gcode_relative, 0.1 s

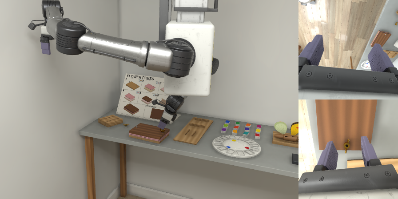R 129 -357 98, 42 -25 -87, -12 -97 22, 50. L 595 -18 560, 4 -6 -100, -27 -96 5, 94. Base. Camera -1 1304 774, 12 -95 -30, -99 -13 1

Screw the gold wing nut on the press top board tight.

T1 G91 G1 X-0.1 Y-0.5 Z-0.1 A2.2 B5.0 C4.0 S49.9
